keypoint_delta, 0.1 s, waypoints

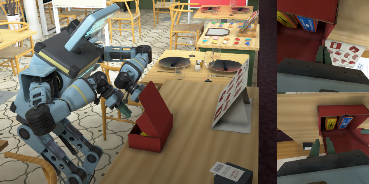R -73 726 1353, 62 78 -7, 10 1 100, 22. L 55 783 1553, 79 55 -28, 35 -2 94, 2. Base. Camera 1692, -2 42 91, 100 4 0

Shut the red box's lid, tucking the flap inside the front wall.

R566413438524502537445505610 L499501499500498497504498505 B500500500
